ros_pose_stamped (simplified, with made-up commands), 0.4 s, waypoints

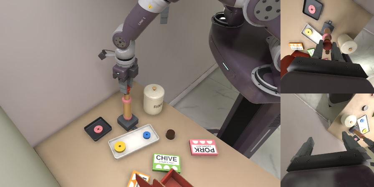R 333 -246 406, 0 0 -100, 0 100 0, 94. L 499 27 239, 1 0 -100, -56 -83 -1, 29. Base. Camera 488 588 783, -5 -69 -72, -100 6 1
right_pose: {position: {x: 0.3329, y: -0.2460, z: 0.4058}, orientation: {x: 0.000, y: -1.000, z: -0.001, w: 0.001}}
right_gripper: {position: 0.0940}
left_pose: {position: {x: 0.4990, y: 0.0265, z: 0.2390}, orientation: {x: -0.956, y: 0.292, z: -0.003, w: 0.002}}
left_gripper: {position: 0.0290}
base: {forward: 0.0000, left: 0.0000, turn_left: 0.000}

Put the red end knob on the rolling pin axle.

right_pose: {position: {x: 0.3329, y: -0.2458, z: 0.4058}, orientation: {x: 0.000, y: -1.000, z: -0.001, w: 0.001}}
left_pose: {position: {x: 0.4990, y: 0.0272, z: 0.2335}, orientation: {x: -0.956, y: 0.292, z: -0.003, w: 0.002}}
left_gripper: {position: 0.0211}
base: {forward: 0.0000, left: -0.0001, turn_left: 0.000}
